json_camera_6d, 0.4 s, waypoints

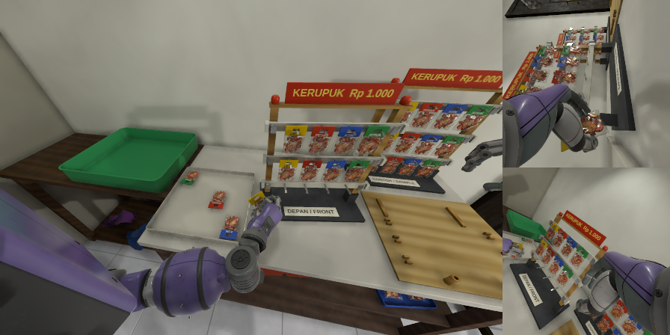R 462 16 335, -20 45 87, -44 -83 34, 30, tips 15 24 124, 21 69 125, 3 69 125, -12 70 121. L 38 130 555, -20 -20 96, -82 57 -5, 46, tips 15 -16 124, 24 -77 125, 7 -77 125, -10 -41 61. Base. Head 29 40. Camera 1271, 0 -76 -64
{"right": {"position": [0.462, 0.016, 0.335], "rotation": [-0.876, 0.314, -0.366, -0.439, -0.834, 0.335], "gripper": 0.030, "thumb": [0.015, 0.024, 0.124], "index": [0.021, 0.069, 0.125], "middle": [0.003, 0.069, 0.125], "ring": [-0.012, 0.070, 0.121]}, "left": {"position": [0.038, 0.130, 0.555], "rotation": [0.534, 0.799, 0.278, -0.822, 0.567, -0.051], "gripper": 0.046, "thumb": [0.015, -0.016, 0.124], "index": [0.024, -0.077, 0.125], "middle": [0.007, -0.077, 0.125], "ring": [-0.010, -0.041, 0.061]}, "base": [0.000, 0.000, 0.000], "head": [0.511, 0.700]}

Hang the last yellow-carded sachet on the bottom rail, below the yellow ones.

{"right": {"position": [0.463, 0.017, 0.334], "rotation": [-0.872, 0.318, -0.371, -0.446, -0.830, 0.336], "gripper": 0.030, "thumb": [0.015, 0.024, 0.124], "index": [0.021, 0.071, 0.125], "middle": [0.003, 0.070, 0.125], "ring": [-0.013, 0.070, 0.122]}, "left": {"position": [0.103, 0.141, 0.562], "rotation": [0.088, 0.950, 0.300, -0.996, 0.091, 0.003], "gripper": 0.032, "thumb": [0.016, -0.021, 0.124], "index": [0.024, -0.076, 0.125], "middle": [0.007, -0.075, 0.125], "ring": [-0.010, -0.040, 0.061]}, "base": [0.000, 0.000, 0.000], "head": [0.512, 0.699]}
